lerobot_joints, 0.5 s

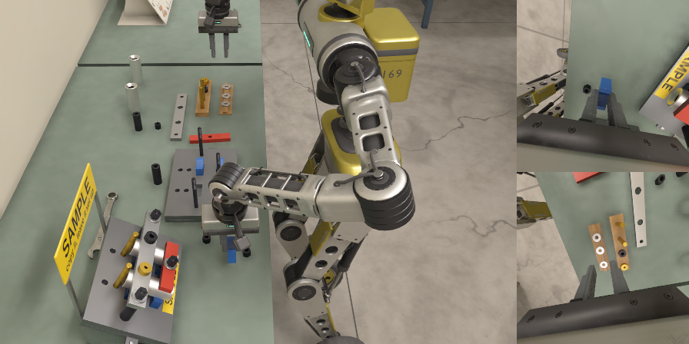R joints 76 87 -73 133 -89 93 -39, 300 -330 172, 0 -1 -100, 100 -10 0, 26. L joints 73 86 -92 121 87 -69 -58, 321 334 70, 0 -16 -99, 100 -4 1, 18. Torso joints 436. Base. Camera 355 1099 924, -9 -76 -65, -99 12 0
{"right_j1.pos": 75.6, "right_j2.pos": 87.5, "right_j3.pos": -72.7, "right_j4.pos": 132.6, "right_j5.pos": -88.8, "right_j6.pos": 92.8, "right_j7.pos": -39.3, "right_grip.pos": 23, "left_j1.pos": 72.6, "left_j2.pos": 86.0, "left_j3.pos": -91.8, "left_j4.pos": 121.4, "left_j5.pos": 86.7, "left_j6.pos": -68.9, "left_j7.pos": -58.0, "left_grip.pos": 16, "t1.pos": 436.3, "forward.pos": 0.0, "left.pos": 0.0, "turn_left.pos": 0.0}

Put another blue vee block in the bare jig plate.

{"right_j1.pos": 75.5, "right_j2.pos": 87.6, "right_j3.pos": -72.8, "right_j4.pos": 132.6, "right_j5.pos": -88.8, "right_j6.pos": 92.6, "right_j7.pos": -39.3, "right_grip.pos": 23, "left_j1.pos": 78.9, "left_j2.pos": 67.9, "left_j3.pos": -97.7, "left_j4.pos": 130.9, "left_j5.pos": 79.7, "left_j6.pos": -71.2, "left_j7.pos": -31.0, "left_grip.pos": 0, "t1.pos": 436.6, "forward.pos": -0.1, "left.pos": 0.0, "turn_left.pos": 0.0}
